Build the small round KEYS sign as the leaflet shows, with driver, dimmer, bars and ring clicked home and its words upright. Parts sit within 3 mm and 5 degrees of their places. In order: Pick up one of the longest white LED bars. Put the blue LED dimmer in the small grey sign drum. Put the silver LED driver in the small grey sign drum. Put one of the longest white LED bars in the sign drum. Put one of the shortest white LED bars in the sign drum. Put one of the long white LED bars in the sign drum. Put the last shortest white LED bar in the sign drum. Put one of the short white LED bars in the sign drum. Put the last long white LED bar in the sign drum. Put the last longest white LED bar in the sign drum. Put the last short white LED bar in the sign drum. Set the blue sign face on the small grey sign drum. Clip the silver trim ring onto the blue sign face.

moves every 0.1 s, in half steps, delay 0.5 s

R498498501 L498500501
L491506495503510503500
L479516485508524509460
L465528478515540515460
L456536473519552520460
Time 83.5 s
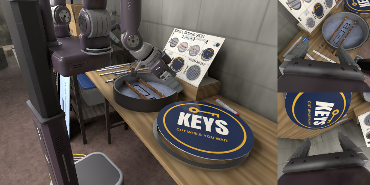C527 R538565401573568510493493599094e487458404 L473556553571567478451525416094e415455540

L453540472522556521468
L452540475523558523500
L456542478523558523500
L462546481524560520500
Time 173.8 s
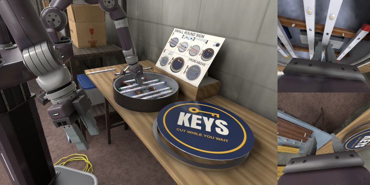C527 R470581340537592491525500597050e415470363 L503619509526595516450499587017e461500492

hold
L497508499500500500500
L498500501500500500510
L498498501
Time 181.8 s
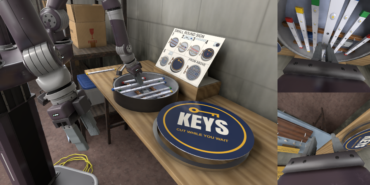C527 R470582339537593491525500597050e415470363 L503605485536591522450500586017e458487473

hold
L519502514
L538506527
L547510534
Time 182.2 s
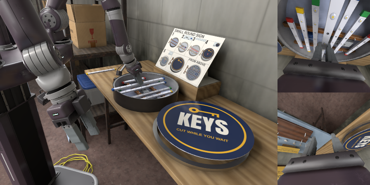C527 R470581339537593491525500597050e415470363 L503605485537591521450500587017e457488473

L546514532500498500500
L531522522
L513530510
L503532503
L500530500
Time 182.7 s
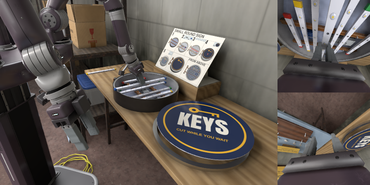C527 R470581339537592491525499597050e415470363 L507606487537591521450500587017e460489475

L497526499
L497520499
L497520499
L497520499
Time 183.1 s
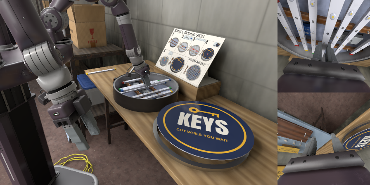C527 R471581340537592491525500597050e415470363 L514611492536591521449500586017e466495478

L498520501
L498522501
L498524501
hold
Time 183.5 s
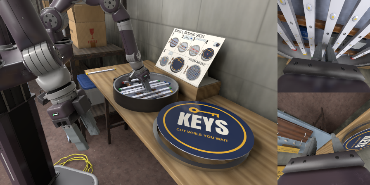C527 R470581340537592491525500597050e415470363 L515617492536591521449500586017e467501478

hold
hold
L498510501
L498500501500500500510
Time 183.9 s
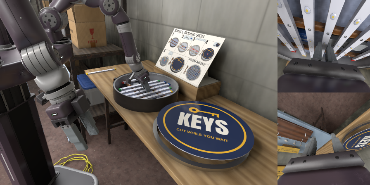C527 R470581339537592491525499597050e415470363 L515619492538590522449500586017e467503478

L498498501
hold
hold
L496490500
